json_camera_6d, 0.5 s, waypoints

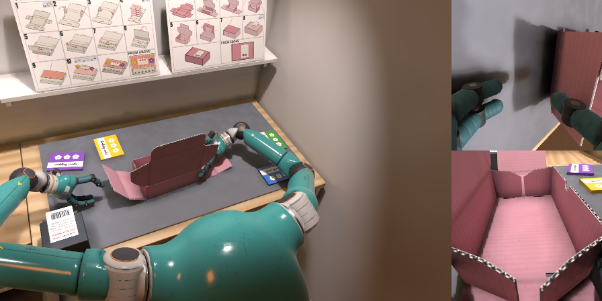R -136 41 1339, -85 51 -15, -50 -65 58, 126, tips 0 -82 141, 12 78 145, -12 77 145. L -445 141 1167, 57 24 78, 64 -73 -25, 50, tips 0 34 145, 12 -33 146, -12 -33 146. Base. Camera 1024, 13 -71 -69
{"right": {"position": [-0.136, 0.041, 1.339], "rotation": [-0.198, -0.562, -0.803, -0.496, -0.649, 0.577], "gripper": 0.126, "thumb": [0.000, -0.082, 0.141], "index": [0.012, 0.078, 0.145], "middle": [-0.012, 0.077, 0.145]}, "left": {"position": [-0.445, 0.141, 1.167], "rotation": [-0.509, -0.646, 0.569, 0.643, -0.725, -0.248], "gripper": 0.050, "thumb": [0.000, 0.034, 0.145], "index": [0.012, -0.033, 0.146], "middle": [-0.012, -0.033, 0.146]}, "base": [0.000, 0.000, 0.000]}

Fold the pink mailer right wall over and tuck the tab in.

{"right": {"position": [-0.136, 0.042, 1.339], "rotation": [-0.198, -0.563, -0.802, -0.497, -0.648, 0.577], "gripper": 0.126, "thumb": [0.000, -0.078, 0.144], "index": [0.012, 0.076, 0.145], "middle": [-0.012, 0.073, 0.147]}, "left": {"position": [-0.441, 0.148, 1.177], "rotation": [-0.508, -0.645, 0.570, 0.641, -0.726, -0.250], "gripper": 0.054, "thumb": [0.000, 0.037, 0.145], "index": [0.012, -0.036, 0.146], "middle": [-0.012, -0.037, 0.146]}, "base": [0.000, 0.000, 0.000]}
